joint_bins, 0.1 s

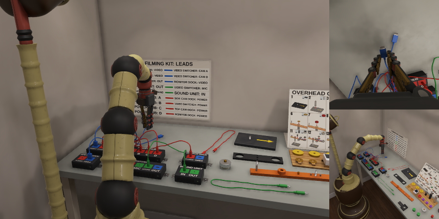R joints -20 30 11 69 0 69 -150, 691 241 906, 1 0 -100, -18 -98 0, 20. Torso joints 27. Base. Camera -564 -446 1489, 86 40 -33, 41 -91 -4

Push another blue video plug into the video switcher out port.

128 126 125 126 128 135 154 27 128 128 128 128
